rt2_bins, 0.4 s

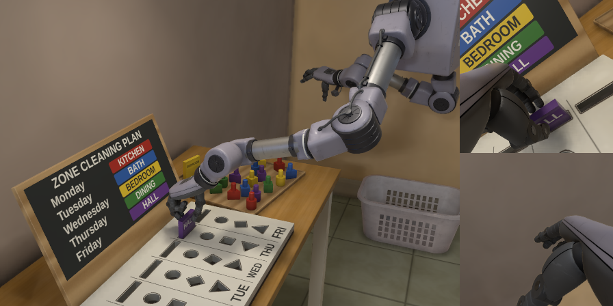R 482 -303 211, 52 -44 -74, 82 1 57, 96, tips 15 -12 123, 26 105 124, 5 106 125, -16 106 122, -40 102 103. L 419 621 79, 6 -1 -100, -98 -18 -5, 25, tips 15 -27 124, 22 -67 126, 5 -67 125, -11 -40 65, -27 -37 59. Base. Camera -326 1542 745, 51 -77 -38, -83 -55 0

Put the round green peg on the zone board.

0 128 128 128 128 128 128 0 128 128 128 128 128 128 128 128 128 128 128 128 128 128 128 143 80 143 127 130 118 188 128 128 128 128 128 128 128 128 128 128 128 129 128 128 129 128 128 128
